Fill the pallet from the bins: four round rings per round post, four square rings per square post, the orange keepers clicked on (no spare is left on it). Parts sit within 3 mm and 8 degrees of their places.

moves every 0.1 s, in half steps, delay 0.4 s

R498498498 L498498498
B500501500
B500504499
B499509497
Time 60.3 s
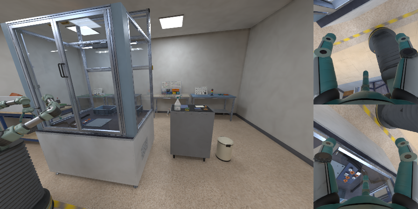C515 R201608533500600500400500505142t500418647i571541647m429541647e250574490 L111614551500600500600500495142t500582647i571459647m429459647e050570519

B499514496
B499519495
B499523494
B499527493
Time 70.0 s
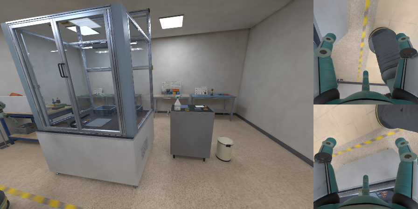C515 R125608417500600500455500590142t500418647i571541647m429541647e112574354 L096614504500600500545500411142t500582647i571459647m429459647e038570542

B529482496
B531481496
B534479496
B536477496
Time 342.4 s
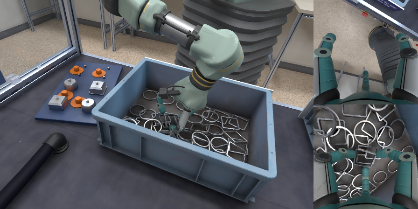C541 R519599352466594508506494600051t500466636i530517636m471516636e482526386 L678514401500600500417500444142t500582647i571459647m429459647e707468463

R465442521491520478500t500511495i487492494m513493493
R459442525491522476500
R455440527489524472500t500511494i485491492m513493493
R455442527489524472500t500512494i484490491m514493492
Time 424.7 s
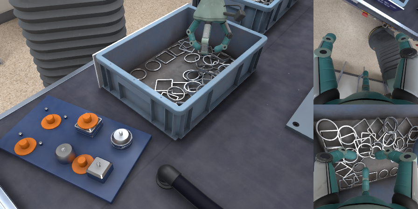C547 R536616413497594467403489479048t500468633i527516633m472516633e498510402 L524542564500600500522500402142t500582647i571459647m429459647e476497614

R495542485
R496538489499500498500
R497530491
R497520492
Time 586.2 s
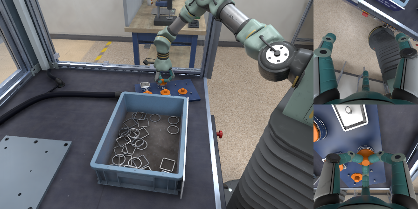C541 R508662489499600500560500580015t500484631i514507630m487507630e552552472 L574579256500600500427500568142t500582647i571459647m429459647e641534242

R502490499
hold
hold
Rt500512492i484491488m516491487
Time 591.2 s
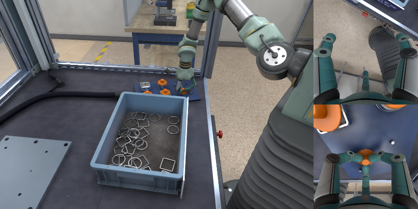C541 R535668477500600500560500580016t500484632i513508632m486508632e558542471 L574579256500600500427500568142t500582647i571459647m429459647e642534242

R504482501
R504460501i490494493
R504436501
R498410501
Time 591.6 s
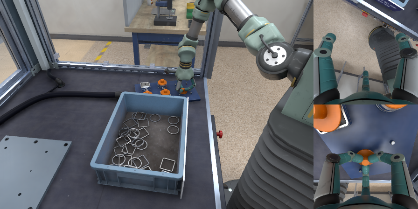C541 R535667477500600500560500580015t500484631i513507631m486508632e558542471 L574579256500600500427500568142t500582647i571459647m429459647e642534242

R487398503
R454418508i489494492m512492492
R420450514t500510494i488493490m513491490
R392478519t500511493i486492489m515491489
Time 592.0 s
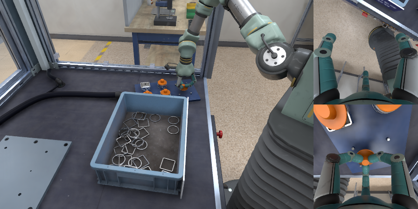C541 R534655477500600500560500580015t500485631i513507631m486508632e564535469 L574579256500600500427500568142t500582647i571459647m429459647e642534242

R383492520t500508496i490494493m511493493
R381496520
R385496519m511493492
R385494519t500508495
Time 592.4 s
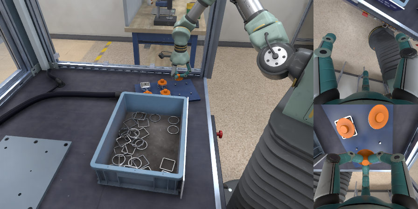C541 R522646480500600500560500580015t500485631i513507631m486508632e564532468 L574579256500600500427500568142t500582647i571459647m429459647e641534242

R390494518
R407494515
R431496511
R463496507
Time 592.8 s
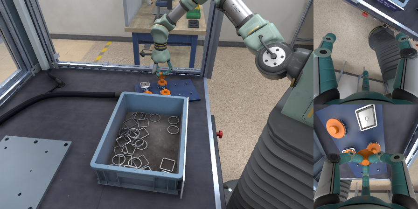C541 R499646484500600500560500580015t500485632i513507631m486508632e551541467 L574579256500600500427500568142t500582647i571459647m429459647e642534242

hold
R501496502
hold
hold
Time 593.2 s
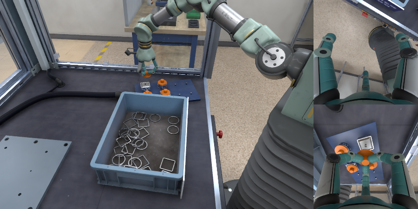C541 R484646486500600500560500580015t500485632i513507631m486508632e541549465 L574579256500600500427500568142t500582647i571459647m429459647e642534242

hold
hold
R502510501
R502524499
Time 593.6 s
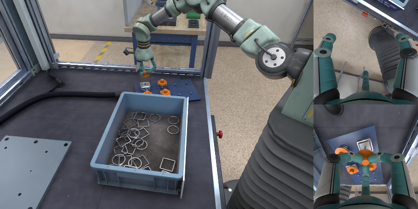C541 R484646486500600500560500580015t500485632i513507631m486508632e541550465 L574579256500600500427500568142t500582647i571459647m429459647e642534242

R502538499
R501546498
R502544501
R502538499
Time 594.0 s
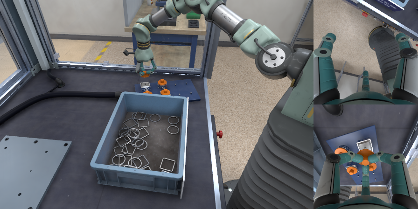C541 R484648486500600500560500580015t500485632i513507631m486508632e541551465 L574579256500600500427500568142t500582647i571459647m429459647e642534242

R504526501
R504520501
R502518501i490493492m510492492
R502518499
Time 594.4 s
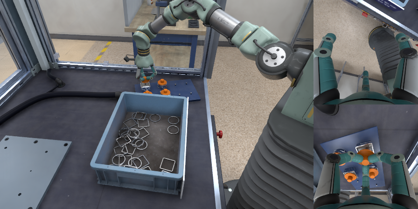C541 R484656486500600500560500580015t500485632i513507631m486508632e538556465 L574579256500600500427500568142t500582647i571459647m429459647e642534242

R502514501m511492492
R502506501m510492492
Rm511492492
Rt500510494i488492491m513491491
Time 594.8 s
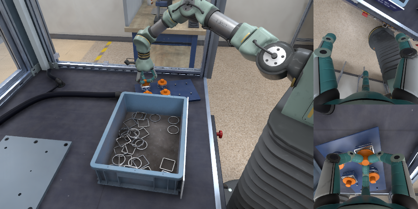C541 R484661486500600500560500580015t500485631i513507631m486508632e537559465 L574579256500600500427500568142t500582647i571459647m429459647e642534242

Rt500511493i487491489m514490489
Ri486491488m515490488
R502508501
R504512501t500512493
R504518501
R502522501
R502522499i485492489m516491488
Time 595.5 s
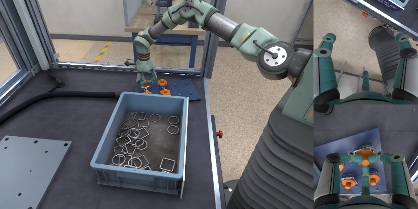C541 R484661486499600500560500580015t500484631i513507631m486508631e536560465 L574579256500600500427500568142t500582647i571459647m429459647e642534242

R502518501
R502510501
R502502501
R502496501
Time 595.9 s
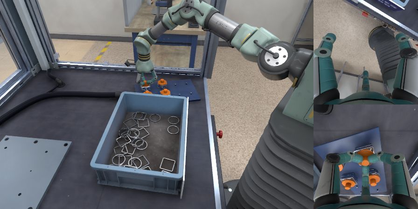C541 R484662486499600500560501580015t500484631i513507630m486508631e536561465 L575579256500600500427500568142t500582647i571459647m429459647e641534242

R502490501
hold
hold
hold
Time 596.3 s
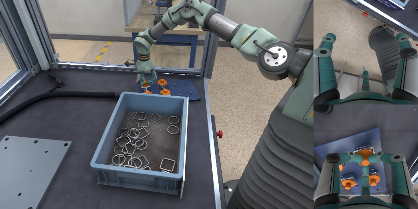C541 R484661486500600500560500580015t500485631i513507631m486508631e536560465 L574579256500600500427500568142t500582647i571459647m429459647e641534242

R504494501t500506496i492495494m509495494
R502498501t500500499i499500500m501500500
Rt500498500i501501500m499501500
Rt500497500i503501500m498501500
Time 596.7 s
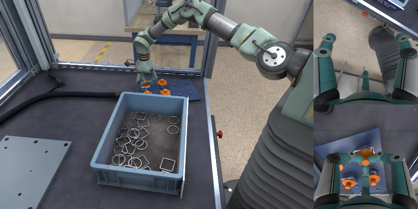C541 R484661486500600500560500580015t500485632i513507631m486508632e537559465 L574579256500600500427500568142t500582647i571459647m429459647e642534242

Rt500497500i503501500m498501500
R502496501
R504478499i501501500m498501500
R506452500t500497500i503502500m497502500
R510420501t500488501i511506500m489506500e525456507
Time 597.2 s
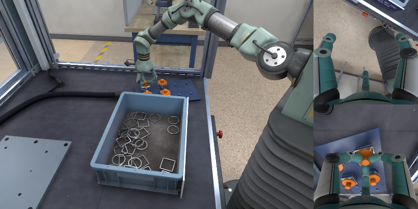C541 R484661486500600500560500580020t500482632i515508632m484509632e536560465 L574579256500600500427500568142t500582647i571459647m429459647e642534242

R516398502t500485506i518510510m483510510e534440505
R522386504t500478514i519511513m479512514e539432502
R526384503t500476513i523514512m477513512e540430498
R526384503t500476508i520512507m481511506
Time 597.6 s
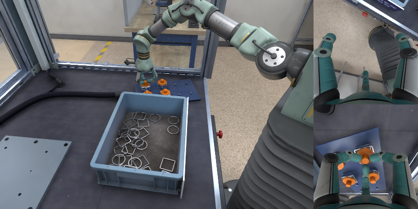C541 R484656486500600500560500580025t500479632i517510632m482511632e539555465 L574579257500600500427500568142t500582647i571459647m429459647e642534242

R526388503t500485502
R522406504
R518428503t500497500
R510460501
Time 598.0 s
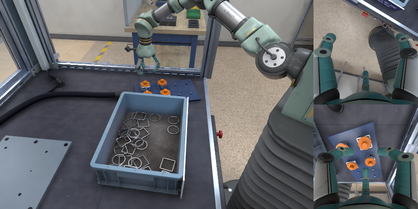C541 R488636486499600500560500580081t500452646i541524645m457525646e548541465 L574579256500600500427500568142t500582647i571459647m429459647e642534242

R506482500t500499500
hold
hold
R504496501
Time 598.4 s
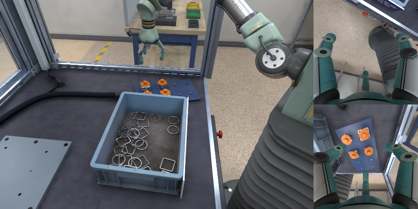C541 R491620487499600500560500580102t500441647i551530647m449530647e553533464 L574579256500600500427500568142t500582647i571459647m429459647e642534242

hold
hold
hold
hold
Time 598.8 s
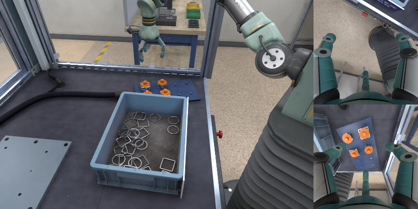C541 R491619487500600500560500580103t500440647i551530647m449530647e553533463 L574579256500600500427500568142t500582647i571459647m429459647e642534242

hold
hold
hold
hold
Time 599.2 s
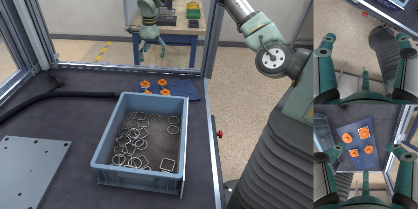C541 R491619487500600500560500580103t500440647i551530647m449530647e553532463 L574579256500600500427500568142t500582647i571459647m429459647e642534242

hold
hold
hold
hold
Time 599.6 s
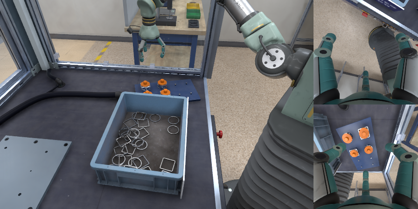C541 R491619487500600500560500580103t500440647i551530647m449530647e553533464 L574579256500600500427500568142t500582647i571459647m429459647e642534242

done
